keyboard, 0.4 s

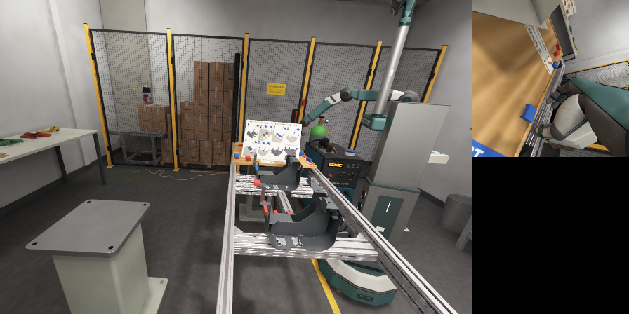R 492 441 1745, 6 90 44, -99 0 13, 48, tips 15 15 124, 22 78 125, 4 79 125. Base. Camera 517, 2 34 94, 100 -5 0

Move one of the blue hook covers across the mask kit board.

> a1 f19 q1
